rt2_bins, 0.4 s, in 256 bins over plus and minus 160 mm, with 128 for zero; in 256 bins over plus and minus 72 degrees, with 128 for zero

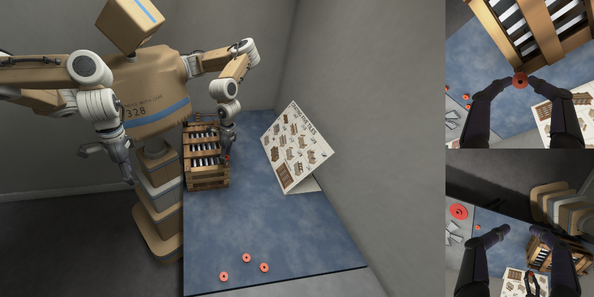R 389 -203 349, 0 0 -100, -97 23 0, 33, tips 0 -25 146, 0 24 146. L 399 165 205, -1 0 -100, -51 86 1, 24, tips 0 22 146, 0 -19 146. Base. Camera 862 -246 821, -56 48 -68, 63 77 2

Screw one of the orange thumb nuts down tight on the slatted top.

0 128 128 128 128 128 128 189 128 128 128 128 128 128 128 128 128 128 128 128 238 128 128 128 128 129 127 128 128 128
